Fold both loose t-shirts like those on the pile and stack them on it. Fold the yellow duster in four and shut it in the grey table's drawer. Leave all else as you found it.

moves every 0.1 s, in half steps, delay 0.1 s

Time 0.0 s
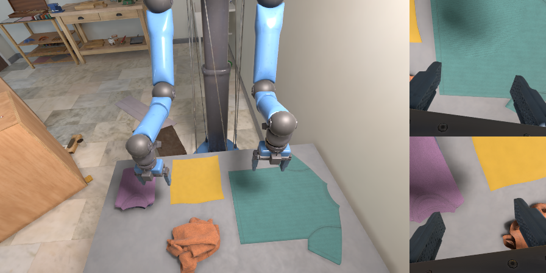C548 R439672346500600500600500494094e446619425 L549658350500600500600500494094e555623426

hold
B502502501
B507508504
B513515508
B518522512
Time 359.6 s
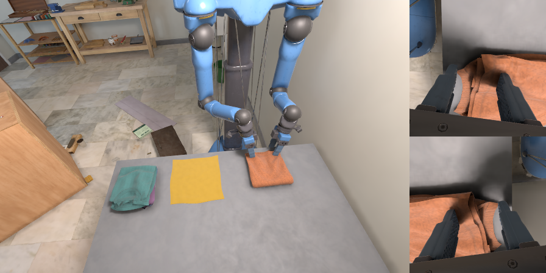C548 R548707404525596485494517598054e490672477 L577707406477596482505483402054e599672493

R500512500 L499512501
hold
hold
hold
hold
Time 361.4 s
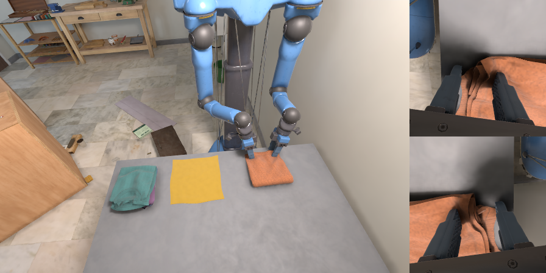C548 R548709403525596485495517598037e490672477 L577709405477596482505482402037e599672493

R500502492 L500502492
R500502494500500500490 L500502492500500500490
R500504494 L500504492500500500490
R500504494500500500497 L500504494500500500496
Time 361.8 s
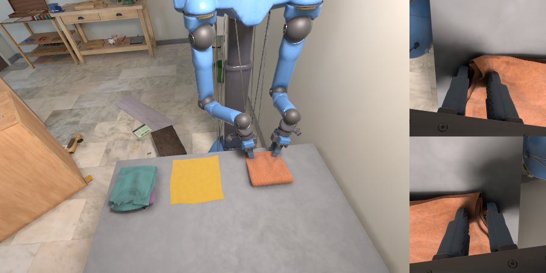C548 R548709402525596485495517598026e491672476 L577709404477596481505482402027e599672491

R500504494 L500504494
R500504494500500500492 L502504493500500500490
R500504492 L500504492
R500504494500500500494 L500506494503500500493
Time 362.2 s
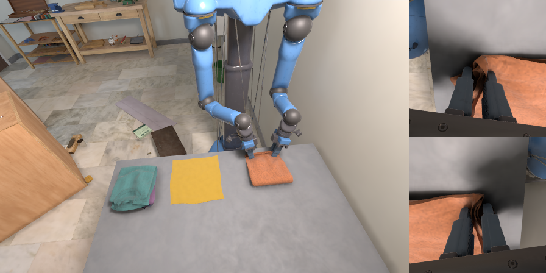C548 R548709401525596484494518598016e491672475 L577709402477595481505482402017e599672491

R500504494 L500506494
R500506494503500500495 L500506494501500501496
R500506492 L500506492
R499506493 L500506492
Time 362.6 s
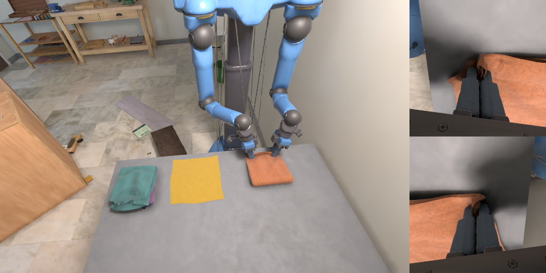C548 R548709400525596484494518598007e492672474 L577709401477595481505482402006e598672489

R499504493 L500506492
R500506494
hold
L500504497
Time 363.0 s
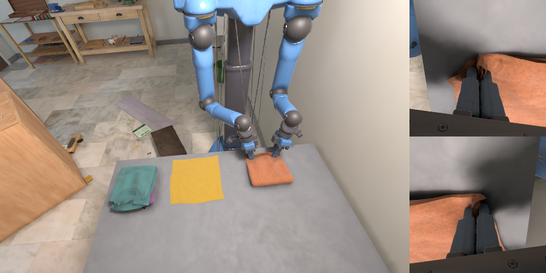C548 R548709399525596485494517598007e492672473 L577708400477595481505482402006e598672488

R500506497
L500506497
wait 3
R500500497499500501500 L500500497500500500500
R499492496497500500500 L500492494499500499500
R500482494497500500500 L500482492497500500500
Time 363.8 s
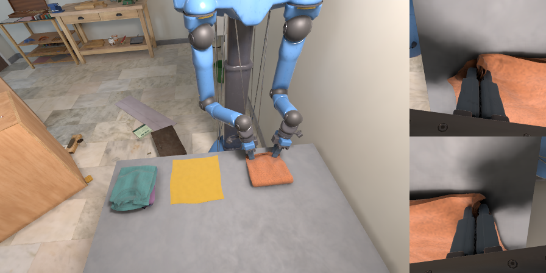C548 R548708398525596484494518598007e492672473 L577708400477595481505482402006e598672488

R500472494494500500500 L500472492494500500500
R500468494494500500500 L500468494494498500500
R500468494494500500500 L500470494494500500500
R500474494494500500500 L500476494
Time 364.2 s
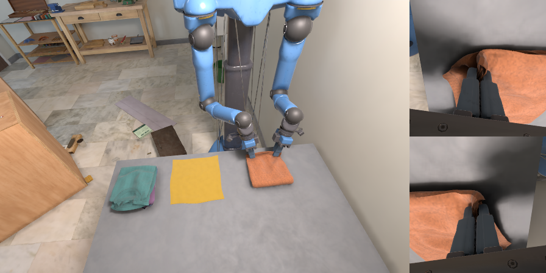C548 R548702397525595480494522597006e493672472 L577702399477595477506478403006e598672487

R499482496 L500482494497500500500
R500490497497500500500
L500498500
R501500501500500500500
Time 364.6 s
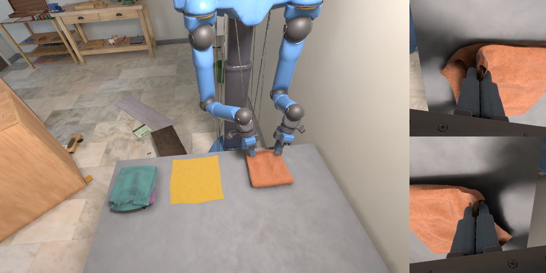C548 R548699396525594478494524597006e493672472 L577699398478594476506476403006e598672486

hold
R500500500
R500502500
R499508501502500496500 L499504501499500499500
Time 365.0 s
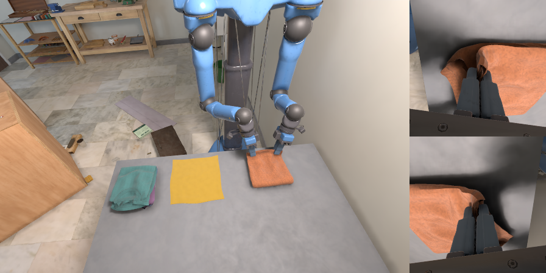C548 R548699396525594478494524597006e493672472 L577699398478594476505476403006e598672486

R498514504503498492500 L500510503499498496500
R500522506502498487500 L498516504498498491500
R500528508504496483500 L497520505496498490500
R500526508504496486500 L498518507498498491500
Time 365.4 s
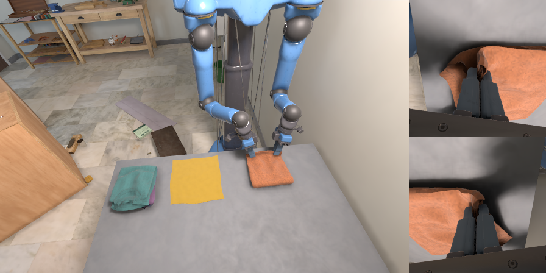C548 R548704398534592481495522597006e491672476 L577703399483595474505475403006e599672489

R500518506502498490500 L498512504
L500506500
R500502500501500499500 L500502500499500499500
hold
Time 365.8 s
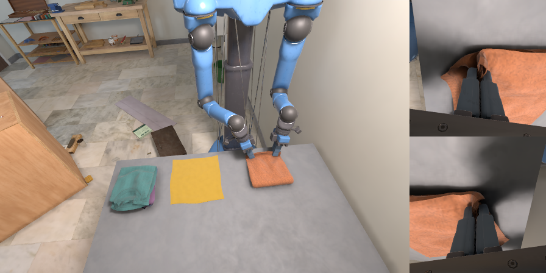C548 R548706398538591483495521598006e490672477 L577704399486595473505474404006e599672490

L500500500500500500500
L500500500500500500524
hold
L501498501500498497540
L500498503499498496540
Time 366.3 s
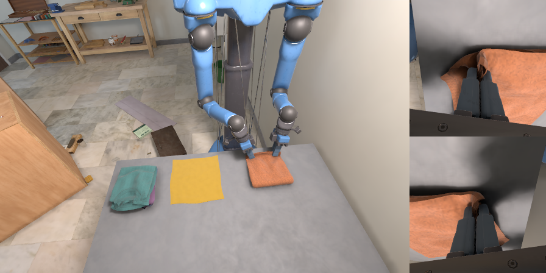C548 R548706398538591483495521598006e490672477 L577704399487595473506474404006e599672490

L500498503497498494540
L500498506499498496539
L500498506499500496500
L500498508
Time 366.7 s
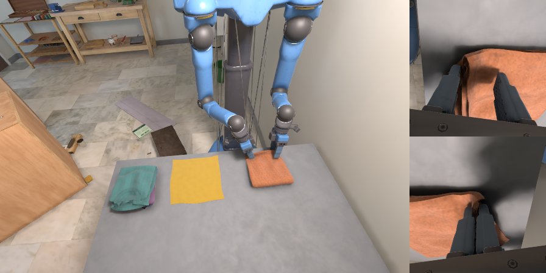C548 R548706398538591483495521598006e490672477 L577704400490595472505472404056e600672491

L499498511500498497500
L498498513499498496500
L498498515
L498498518499500499500
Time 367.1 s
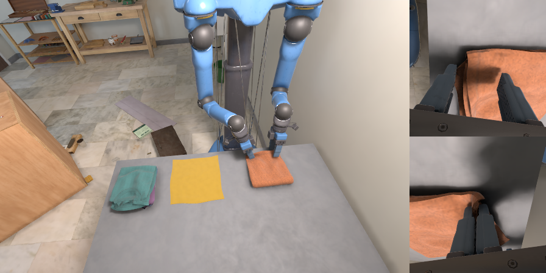C548 R548706398538591483495521598006e490672477 L576703403493595471505471404056e601672493

L498500518500498497500
hold
L500500503
hold
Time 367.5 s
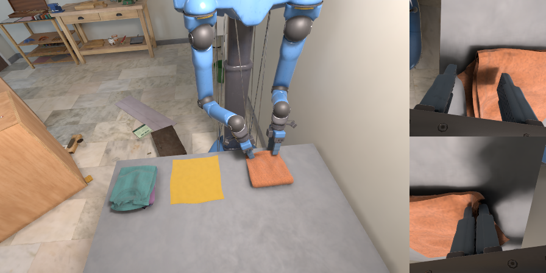C548 R548706398538591483495521598006e490672477 L576703405494596471506471404056e602671495

hold
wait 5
L499504501
L497510500499500499500
L496514501
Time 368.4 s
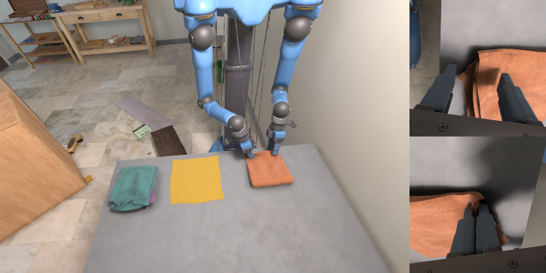C548 R548706398538591483495521598006e490672477 L576704405495595471506471404056e602671496

L496518501
L497516500500502500500
L499512501
hold
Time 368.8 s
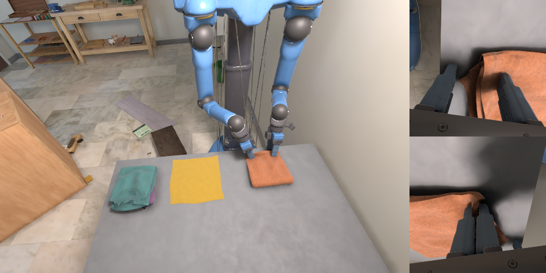C548 R548706398538591483495521598006e490672477 L575708406495595471505471404056e602671497

hold
hold
hold
L500502500
L500504500
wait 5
L500504500497500500494
L500504497
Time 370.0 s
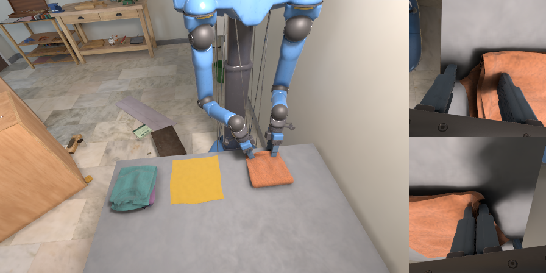C548 R548706398538591483495521598006e490672477 L575708406495595471505471404056e602671497

L500504494500500500489
L500504492
L499500493500500500494
L500502494
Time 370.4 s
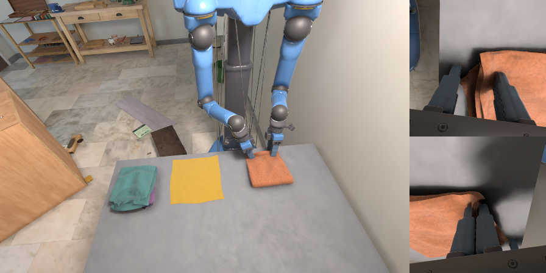C548 R548706398538591483495521598006e490672477 L575708405495595471505471404040e602671496

L500502494499500501492
L500502494
L500502494500500500495
L502502496
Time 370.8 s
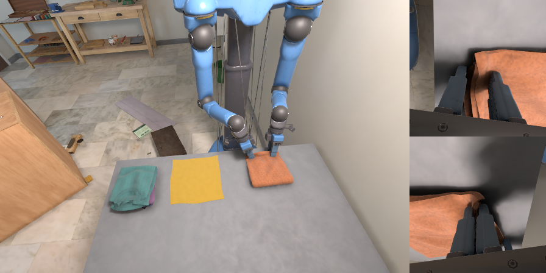C548 R548706398538591483495521598006e490672477 L575709403495595470505470405027e602671495

L502504496500500500494
L500504494
L500502494500500500495
L500502494
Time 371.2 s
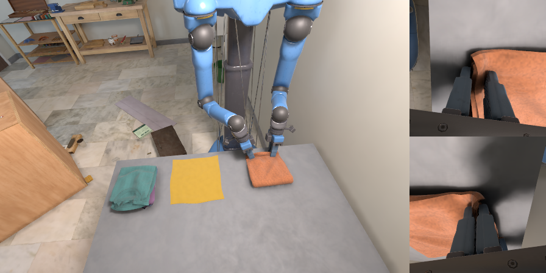C548 R548706398538591483495521598006e490672477 L575709403495595470505470405016e601671494

L500504494500500500494
L500504494
L500504494500500500496
L500504494
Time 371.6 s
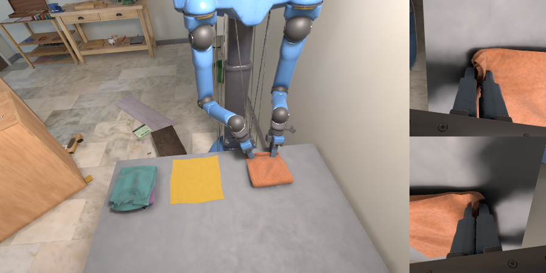C548 R548706398538591483495521598006e490672477 L575709401495595470505470405007e601672493

L500504494
L502506493
L502506493
hold
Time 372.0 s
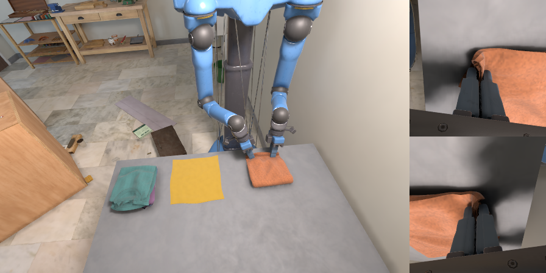C548 R548706398538591483495521598006e490672477 L575709400495595470505470405007e601672492

hold
hold
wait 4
R500494497499500501500 L500496497501500501500
R502488496497502503500 L500486494501502504500
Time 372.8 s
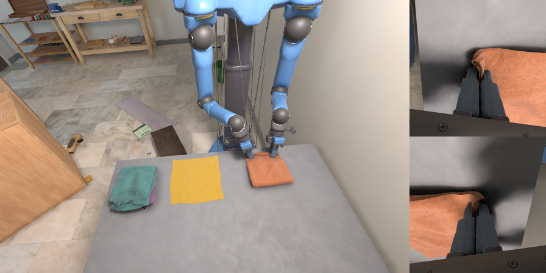C548 R548705398538591482495521598006e490672477 L575708400494595470505470405006e600672492

R502480493494502505500 L500474492501502510500
R500474492491502508500 L501464489501502513500
R500472492492502510500 L499460490499504511500
R500472492492502510500 L500460492499504511500
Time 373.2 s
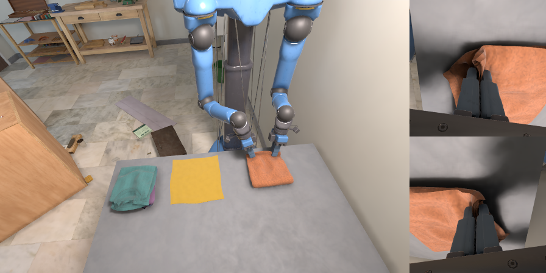C548 R548701396533592477495526596006e491672475 L575702398486594470505471405006e599672489

R500478494493502507500 L502468493501502510500
R499484496496502504500 L500478494501502507500
R500492497 L500488497
L500496500
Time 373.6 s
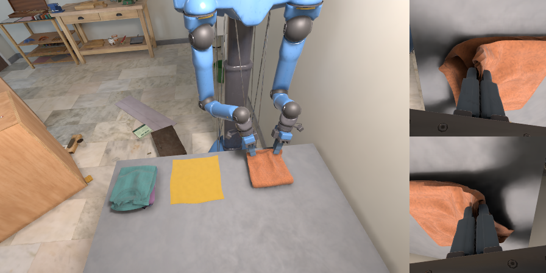C548 R548697395529592474495529596006e492672474 L576697397481594471505471404006e598672487

hold
hold
R500492497497498500500 L500496497496498498500
R500482494495498497500 L500490494490498498500
R500472492492498494500 L499482493485500498500
